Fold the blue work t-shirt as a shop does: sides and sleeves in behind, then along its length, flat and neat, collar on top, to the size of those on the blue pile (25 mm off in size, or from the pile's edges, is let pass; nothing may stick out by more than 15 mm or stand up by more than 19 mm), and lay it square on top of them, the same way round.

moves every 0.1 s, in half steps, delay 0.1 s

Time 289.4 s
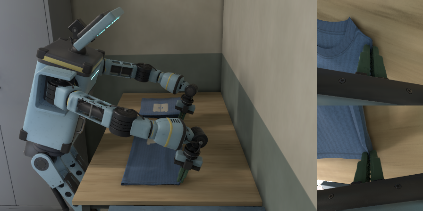C520 R517702569466594501594534495004e462626558 L525700729466594501594534495004e473626749

R504504500502500500500 L502504500502500498500
R504502502502500498504 L502502498502500498504
R504502500 L504502498500500498500
R504502500500500498504 L504502500500500498504
R504502502500500498500 L504502500500500496500
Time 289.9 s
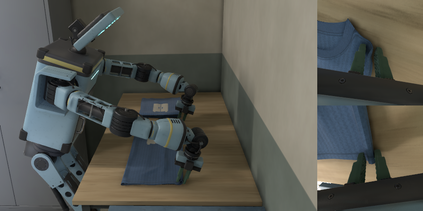C520 R518702569467594502594533495018e463626559 L526701729468595501594532495018e473626749

R506500500500500496500 L506500500
R514500500500500496500 L512500500500500496500
R520500499500500494500 L520500497500500494500
R524500501500500492500 L524500499500500494500
R524498497500500492500 L524500499500500494500
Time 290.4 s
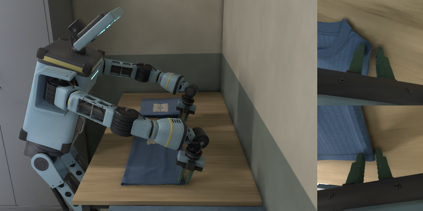C520 R521703570470596502595530495022e464626561 L529701729471596501596529495022e473626748

R524500499500500494500 L524500499500500492500
R524500499500500494500 L522502499500500492500
R524500499498500492500 L524502499500500492500
R522498497498500492503 L522498499500500492503
R514486500500500492500e500484490 L514486500500500492500
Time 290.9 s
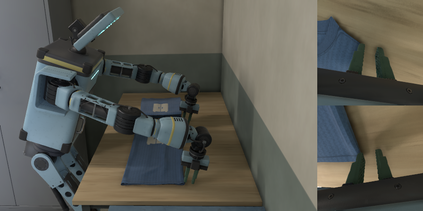C520 R527703569477597501597523495022e466627566 L535701729478597501597522495022e475627743

R506474500500500492500 L506472500500500492500e497474534
R498468500500500490500 L502466500500500490500
R496468502500500490503 L500466500500500490503
R498468500500500492500 L500466500500500490500
R500466500502500492506 L500464500500500492506
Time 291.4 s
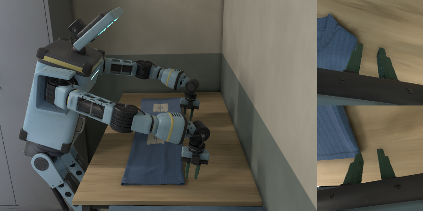C520 R529696569485599500599515495028e463621558 L537695729486599501599514495028e473621751

R492462500502500492500 L494462500500500492500
R484456501500500490506 L486456500500500490506
R482454501500500490500 L484452501498500490500
R482456501500500492505 L484452501498500492505e483468539
R482456501500500492500 L484454501500500492500
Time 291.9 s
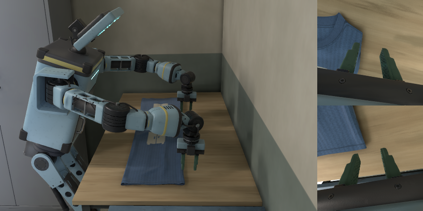C520 R527685569494600500600506495040e457616547 L535684729495600500600505495040e469615763

R484460501500500492500e477474471 L484458499500500492500
R490474500 L490474500
hold
L500500500500500500500
hold
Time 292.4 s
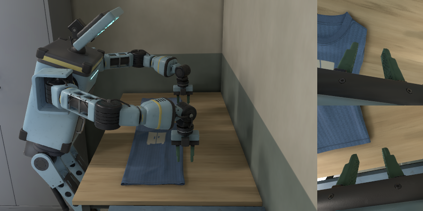C520 R523677569500600500600500495045e452611541 L531675729500600500600500495045e466610769

hold
R487502520500512500500 L495504478500512500500
R473506541500524500500 L491508456500524500503
R470508549500528500500 L486508448500528500500
R470508549500528500503 L486506450500528500500
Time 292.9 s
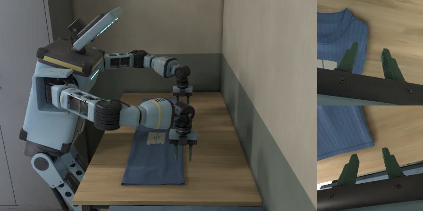C520 R521677574500600500599500486045e451611540 L530676724500600500599500486048e467610768

R470508549500526500500 L486508448500528500500
R469508547500526500500 L486508450500526500500
R470508549500528502500 L486508450500526500500e511498478
R470508549500528502500 L486508450500528500500e513496476
R470508549500528500500 L486506448500528500500
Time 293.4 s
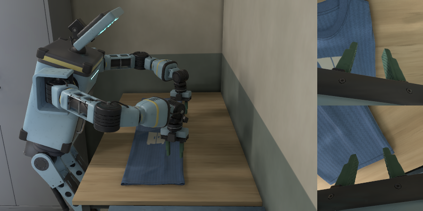C520 R513679587500600500592500461048e451613540 L527678711500600500592500462048e470611762

R468510549500526500500e508500508 L486508450500526500500
R470506549500526500500 L486506450500526500500
R471506547500528500503 L486508450500528500503
R469510547500528502500 L486508448498528500500
R470510549500528500500 L486506448498526500500
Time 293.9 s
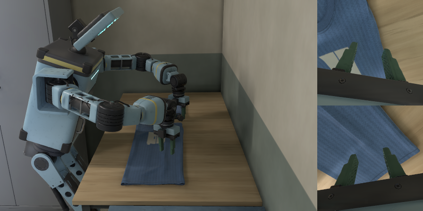C520 R504681600500600500579500439051e453613542 L523680698500600501579500439051e473612755

R470508549500528500500 L486506450500526500500
R470506549500526500500 L486508450500528500500
R470508549500526500500 L486508450500528500500
R471508547500528500500 L488508450500526498500e509500466
R471508547500528500500 L486508450500526498500e509498464
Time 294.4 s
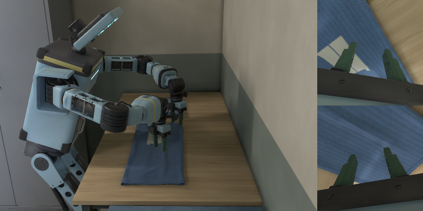C520 R496684614500600500561500421051e457616547 L519682684500600500561500420051e476614746

R469508547500528500503 L486506450500528500503
R470508549500526500500 L486508450500528500500
R470508549500526500500 L486508450500526500500
R469508547500528500500e519506531 L486508450500526500500
R471508547500528500500 L486506450500528500500
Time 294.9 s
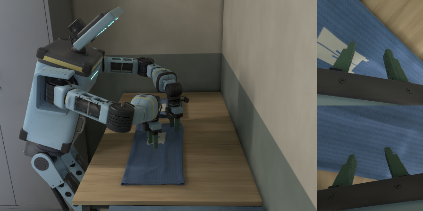C520 R488686627501600500539500408054e461620554 L516684670500600501538500408054e478615736

R472506549500526500500 L486508450500528500500
R470506549500526500500 L486506450498526500500
R470508549498528500500 L486508448498526500500
R469510547498528500503 L486508450500528500503
R471508547500528500500 L486508450500528500500e499500454
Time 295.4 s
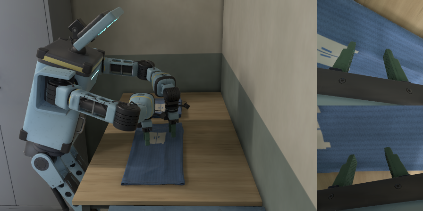C520 R479688640501600499514499401054e466623564 L512686657500600500514500401054e479617725

R471510545500526500500 L486510452500526498500
R483520529500516500500 L491518470500516498500
R494532508 L496532492
R500536500 L502536500
R502536500 L502538500
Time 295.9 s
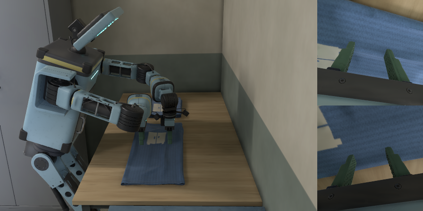C520 R474692649500600499496499400057e468628572 L509691648500600500496500400057e478620716

R500536500 L500538500
R500534500 L500534502
R500522500 L498520500
L500506500
hold
